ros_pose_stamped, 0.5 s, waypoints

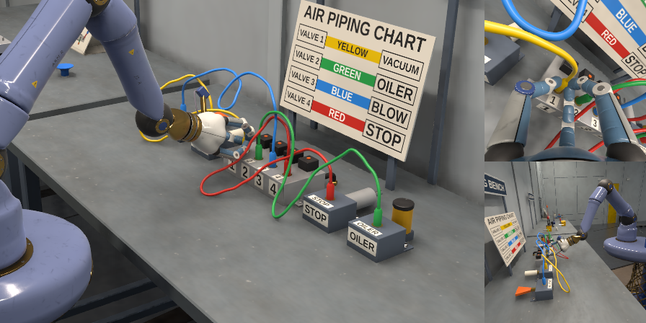R 563 411 74, 80 43 -42, 51 -86 8, 7, tips 0 -14 145, 9 8 144, -1 9 142. Base. Camera 273 -1147 714, 17 90 -40, 98 -18 1
pose: {position: {x: 0.5625, y: 0.4113, z: 0.0745}, orientation: {x: -0.806, y: -0.243, z: -0.529, w: 0.108}}
gripper: {position: 0.0072}
thumb: {thumb_x: 0.0000, thumb_y: -0.0145, thumb_z: 0.1453}
index: {index_x: 0.0086, index_y: 0.0078, index_z: 0.1440}
middle: {middle_x: -0.0011, middle_y: 0.0087, middle_z: 0.1423}
base: {forward: 0.0000, left: 0.0000, turn_left: 0.000}

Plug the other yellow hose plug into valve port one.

pose: {position: {x: 0.5613, y: 0.4110, z: 0.0748}, orientation: {x: -0.808, y: -0.245, z: -0.525, w: 0.105}}
gripper: {position: 0.0285}
thumb: {thumb_x: 0.0000, thumb_y: -0.0282, thumb_z: 0.1458}
index: {index_x: 0.0234, index_y: 0.0133, index_z: 0.1459}
middle: {middle_x: -0.0216, middle_y: 0.0162, middle_z: 0.1455}
